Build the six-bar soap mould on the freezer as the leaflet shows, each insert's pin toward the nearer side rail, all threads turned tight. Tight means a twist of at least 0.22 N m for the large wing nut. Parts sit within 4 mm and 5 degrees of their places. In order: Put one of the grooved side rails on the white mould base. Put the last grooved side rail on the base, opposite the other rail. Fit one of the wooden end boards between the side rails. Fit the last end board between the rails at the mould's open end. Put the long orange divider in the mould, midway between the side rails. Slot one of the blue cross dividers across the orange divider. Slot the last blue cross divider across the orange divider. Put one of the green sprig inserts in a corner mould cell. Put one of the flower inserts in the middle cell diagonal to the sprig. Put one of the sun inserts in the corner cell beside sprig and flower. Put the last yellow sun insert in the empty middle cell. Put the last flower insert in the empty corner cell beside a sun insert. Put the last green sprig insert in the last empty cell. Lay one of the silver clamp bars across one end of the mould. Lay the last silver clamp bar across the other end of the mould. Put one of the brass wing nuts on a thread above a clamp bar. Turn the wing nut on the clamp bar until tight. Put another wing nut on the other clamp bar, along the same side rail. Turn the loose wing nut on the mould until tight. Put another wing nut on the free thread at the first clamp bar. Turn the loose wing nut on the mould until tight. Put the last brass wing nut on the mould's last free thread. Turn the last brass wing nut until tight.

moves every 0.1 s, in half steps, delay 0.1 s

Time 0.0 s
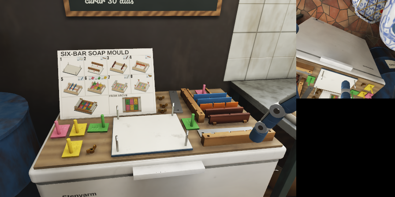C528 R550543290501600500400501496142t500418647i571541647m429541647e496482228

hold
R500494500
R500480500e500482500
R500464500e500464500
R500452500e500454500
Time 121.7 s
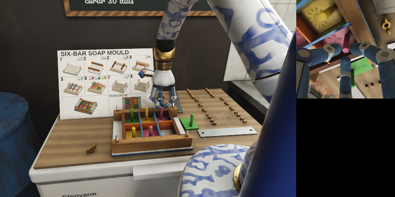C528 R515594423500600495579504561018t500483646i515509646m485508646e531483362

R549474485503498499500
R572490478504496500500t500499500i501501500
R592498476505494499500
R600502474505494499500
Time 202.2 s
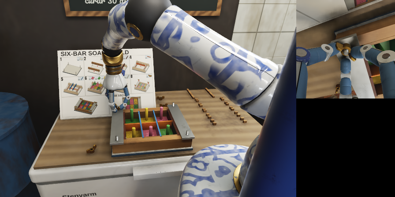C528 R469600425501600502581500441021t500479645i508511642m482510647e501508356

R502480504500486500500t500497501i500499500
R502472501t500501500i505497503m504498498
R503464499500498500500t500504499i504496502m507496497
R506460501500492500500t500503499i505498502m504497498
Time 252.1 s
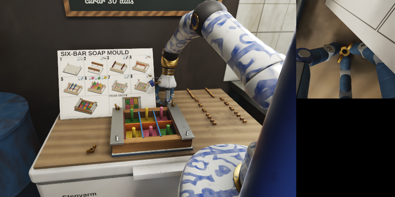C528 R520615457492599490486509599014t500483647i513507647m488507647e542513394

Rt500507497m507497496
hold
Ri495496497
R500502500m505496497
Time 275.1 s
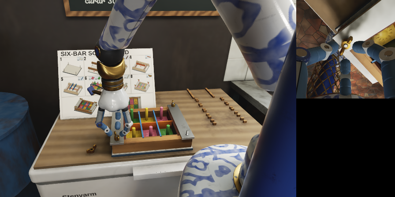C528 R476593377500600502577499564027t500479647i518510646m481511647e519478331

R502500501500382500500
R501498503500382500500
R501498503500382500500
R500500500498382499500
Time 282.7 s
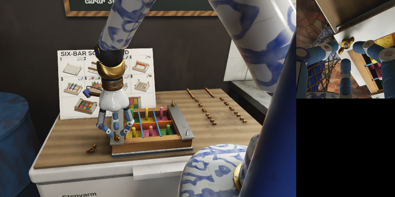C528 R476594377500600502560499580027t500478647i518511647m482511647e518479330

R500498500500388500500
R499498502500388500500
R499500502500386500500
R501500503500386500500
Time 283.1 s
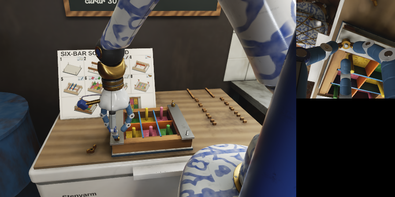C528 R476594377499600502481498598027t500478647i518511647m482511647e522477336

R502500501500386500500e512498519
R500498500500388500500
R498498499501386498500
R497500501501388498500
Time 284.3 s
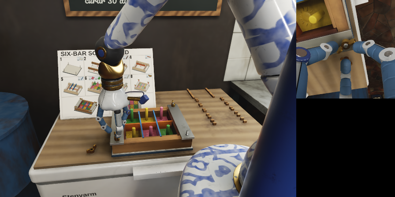C528 R475594377499600501458500409027t500478647i518511647m482511647e531477351

R501500498500388500500
R501500498500388500500
R501500498500388500500
R500500500500386500500
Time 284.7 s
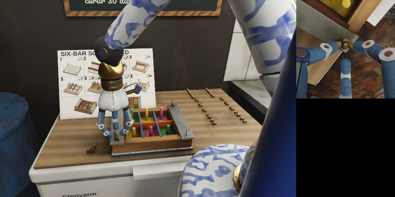C528 R475594376499600500539501408027t500478647i518511647m482511647e534478355

R500502500500392500500
R500510500500424500500
R503520499500458500500t500504500i498498500m502499500
R502524501500484500500t500506500i496497500m504497500
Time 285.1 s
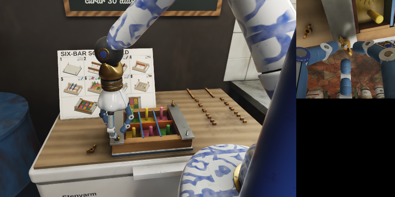C528 R475596376500600500587500451027t500479647i518511647m482511647e535480360

R500522500500500500500i496497500
R500514500500530500500t500503498i496498498m504498498
R500506500500562500500t500509496i490494495m510495495
R500500500500590500500t500509496i489494494m511494495
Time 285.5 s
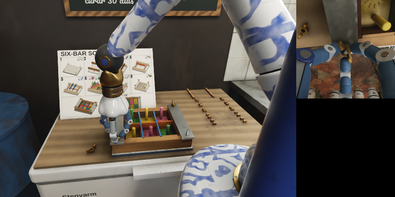C528 R475599376500600500585500447017t500484647i514508646m485508646e533481361

R502498501500606500500t500508497i491495496m507496497
R502498501500612500500t500508497i490494495m506497497
R502500501500614500500m507497496
R502500501500614500500
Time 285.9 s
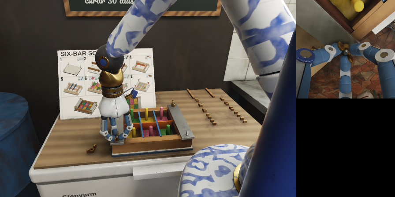C528 R475599376499600500518500402012t500485646i512508646m489506645e530480355

R502500501500616500500i492493495
R502500501500614500500i492493496m506498497e482496468
R503500499500614500500t500506497i494494497m505498498
R503500499500614500500i495494497m504499498
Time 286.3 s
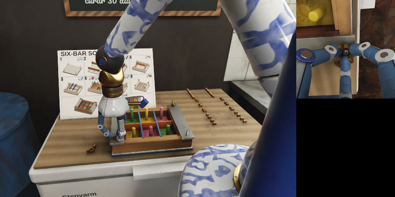C528 R475599377499600501438500421012t500486646i513508646m489506645e526479349

R503500499500614500500t500505498i495495497m503499499
R503500499500614500500t500504498i496495497
R503500499500614500500m502499499
R501500498500614500500t500503499i496496498e481502470
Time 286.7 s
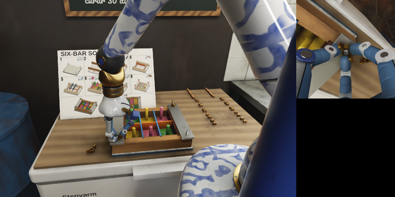C528 R475599377499600501400499493013t500486646i513508646m489507645e523479344

R501500498500616500500
R501500498499614502500t500504498i494496497
R501500498499614502500
R501500498500614500500t500504498i495497498e482506468
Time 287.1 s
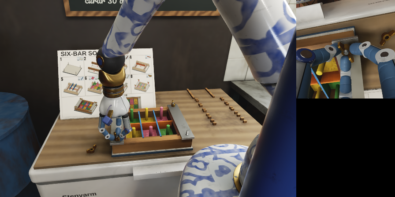C528 R476599377499600501429498570013t500485646i513508646m489507645e520479338

R501500498500614500500
R501500498500614500500i494496497m502498499
R501500498500614500500
R498500499500614500500e477512468
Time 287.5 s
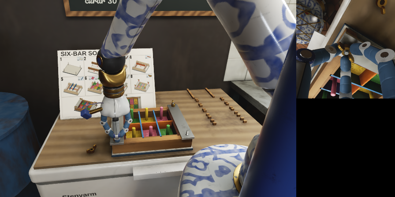C528 R476599377500600502506498600013t500486646i513508646m489507645e516481332

R498500499500614500500m502499499
R500502500500614500500
R500502500500614500500
R500500500500614500500e477520465
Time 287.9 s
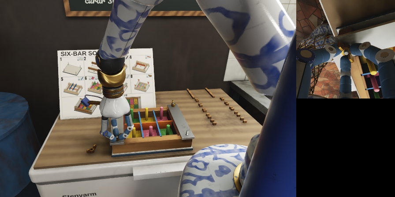C528 R476599377500600502578499562013t500485646i513508646m489506645e511484325

R500500500500614500500t500505498m503499499
R499502502500614500500
R499502502500612500500t500504498i495497498
R500502500500598500500t500501499i499499499m501500499e478524470
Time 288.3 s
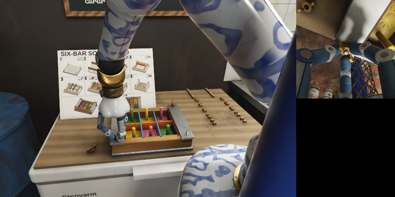C528 R475599377500600501599500483013t500485646i513508646m489506645e507488319

R502502501500578500500t500499500i501500500m499500500
R502500501500544500500t500498500m498501500
R502500501500516500500t500498500i501501500m498501500
Rt500497500i502501500m498502500
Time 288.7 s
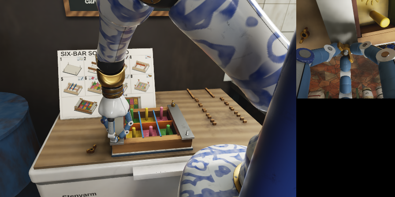C528 R475599377500600502580501440015t500484646i514508646m488507645e504491315

Rt500496500i503502500m497502500
hold
R502498501t500497500
R502490501
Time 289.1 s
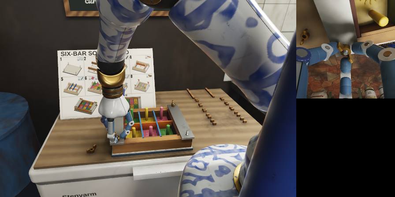C528 R476599377500600502580501440022t500480646i517510646m485509645e504491315

R502480501500498500500
R500474500500490500500
R500476500501476498500t500501500
R500484500500440500500m499500501
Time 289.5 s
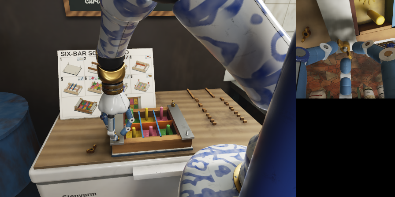C528 R476595377500600502583501444024t500478646i517510646m485509645e507488315

R500494500500406500500i501500500m498501501
R502498501500390500500
R502500501500388500500m498501501e521480527
R502500501500388500500m498501501
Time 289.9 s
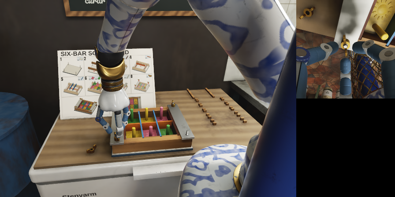C528 R476594377500600502600500509025t500479646i518510646m483509646e512484321

R502500501500388500500
R500498500500386500500
R500498500500388500500
R502498501500388500500
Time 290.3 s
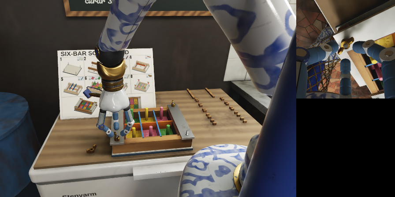C528 R476594377500600502560499580026t500479646i518510646m482510646e516480328

R502498501500388500500
R502500501500386500500
R499500502500388500500e514494523
R499500502500388500500
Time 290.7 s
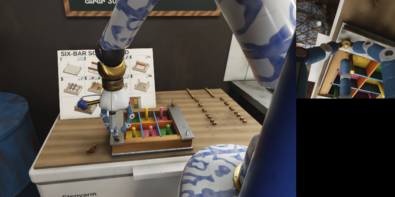C528 R476594377500600502492498600026t500479646i518510646m482510646e520478332

R500498500500388500500
R500498500500386500500
R500500500500386500500
R499500502500388500500
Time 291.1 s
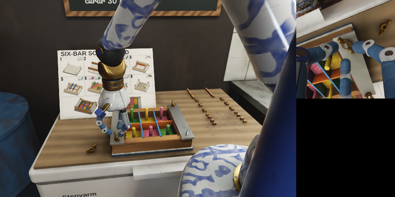C528 R475594377499600501415499552026t500479646i518510646m482510646e524477339

R500500500500388500500
R498498499501386498500
R498498499501386498500e509500517
R498500499500388500500
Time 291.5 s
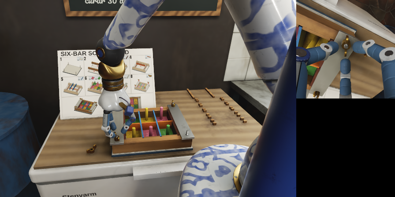C528 R475594377499600501404500472026t500479646i518510646m482510646e527477344

R500500500500388500500
R500500500500388500500
R500500500500388500500
R499500497500388500500
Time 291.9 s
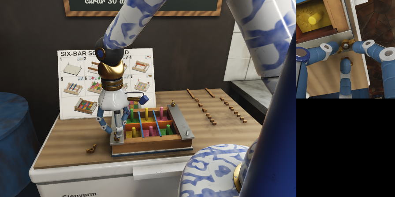C528 R475594377499600501447500415026t500479646i518510646m482510646e529477347

R501500498500386500500
R501500498500386500500e510502518
R501500498500388500500
R501500498500388500500
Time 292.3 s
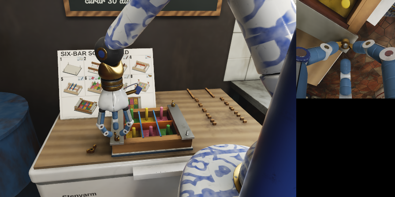C528 R475594376499600500537500407026t500479646i518510646m482510646e532478353

R503502499500394500500
R502510501500424500500
R500520500500458500500t500502500i498499500m502499500e502512527
R500524500500484500500t500504500i496498500m504498500e500514528
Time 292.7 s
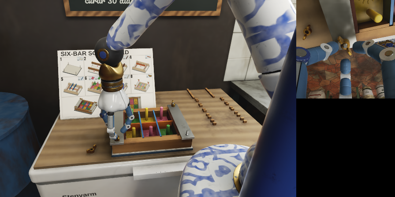C528 R475596376500600500586500449026t500479646i518510646m482510646e534479359

R502522501500500500500t500504500m504498500e498514522
R500514500500530500500t500502500i499499500m502499500e497508510
R500506500500562500500t500507497i491495496m510495495
R500500500502588501500t500513494i483490491m517490490
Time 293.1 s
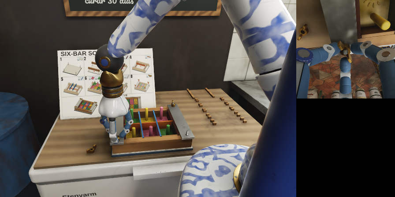C528 R475600376500600500580500440018t500483646i515508646m485508646e533481361

R500500500502606501500t500518490i478487485m522488485
R502498501500612500500t500518490i478487485m520489486
R501500503499614502500t500516491i482489487m516493490
R502502504499614502500t500513493i485490490m514494492
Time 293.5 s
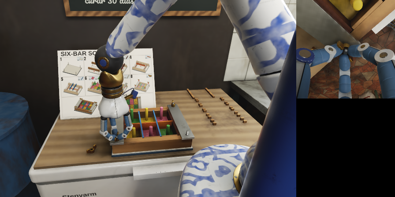C528 R474600376499600500516500401007t500486645i510507644m491503643e530480356

R503502502500614500500t500513493m514494491
R503502502500614500500m513494492e480496467
R503502502500616500500t500510495i488491493m511495494
R504502500498616499500t500506497i493494496m506498497
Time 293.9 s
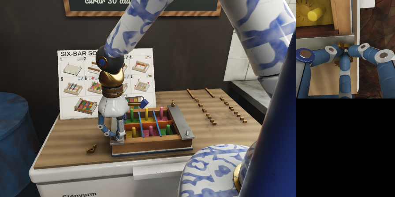C528 R475600377499600501446500416007t500487645i510508644m491503643e528479351

R504502500498614499500t500502499i498497499m501501500
R504502500500614500500t500501499i499497499m500501500
R504502498500614500500
R504502498498614499500
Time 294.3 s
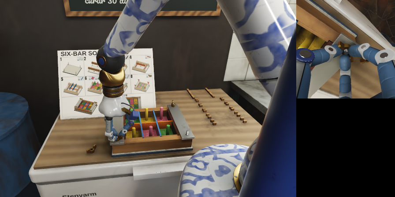C528 R475599377499600501400499495009t500486645i511508644m492504643e524479345

R503502499498614499500e479504469
R501502498498614499500
R502502497500614500500
R502502497500614500500
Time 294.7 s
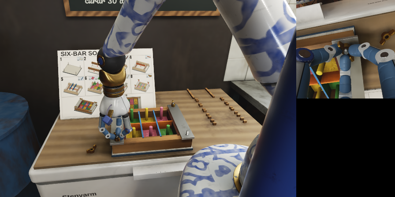C528 R476599378499600501429499571009t500486645i511508644m491504643e520479339

R500504496500614500500
R499504497498614499500
R499502497498614499500e476512467
R499502497500614500500
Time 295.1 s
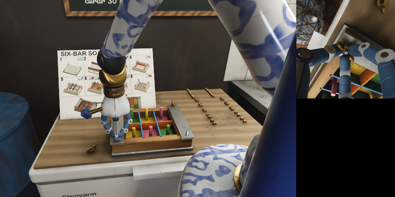C528 R476599377500600501506499600009t500485645i511507644m491504643e516481333

R499504497500614500500
R498504499500614500500
R497504501500614500500
R497504501500614500500e472522465
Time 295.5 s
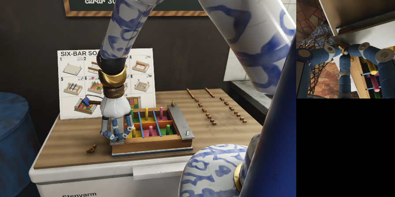C528 R476599377500600502578499562009t500485645i511507644m491504643e512483326

R497504501500614500500
R497504501500614500500
R499504502500612500500i498498499
R499504502500598500500t500501500i499499500
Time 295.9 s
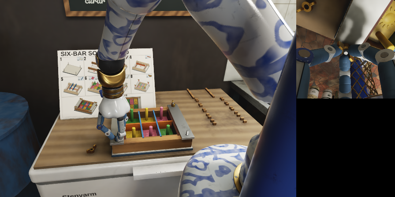C528 R476599377500600502599500483009t500485645i511507644m491504643e507488319

R501504503500578500500t500499500i501500500m499500500e479524476
R501504503500546500500t500498500i501501500m499501500
Rt500498500i502501500m498501500
Rt500497500i502501500m498502500
